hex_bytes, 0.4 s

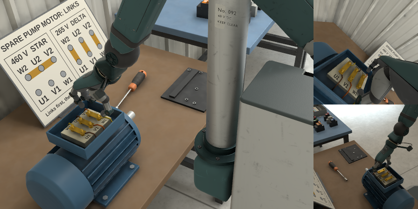R -206 651 769, 0 100 1, -84 0 54, 37, tips 15 12 112, 15 83 114, 6 43 74. Base. Camera 868, -4 64 77, 100 6 0

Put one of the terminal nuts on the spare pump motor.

7FF8047438008008009DB800800800800800800800800800800800800
